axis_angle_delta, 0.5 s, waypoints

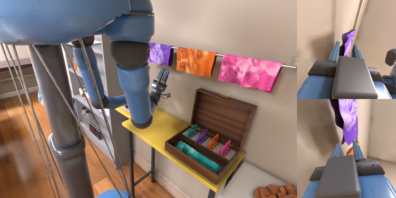R 531 102 372, 51 5 86, -85 -8 51, 39. L 516 288 364, 38 3 93, -92 -8 38, 42. Base. Camera -201 -661 693, 55 71 -44, 79 -62 1

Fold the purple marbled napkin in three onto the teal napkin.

right position: 1.2 -1.1 3.6; rotation: -0.19 0.96 -0.20 2.0
left position: 0.5 0.9 4.1; rotation: 0.61 -0.78 0.11 0.1
base: 0.0 0.0 0.0
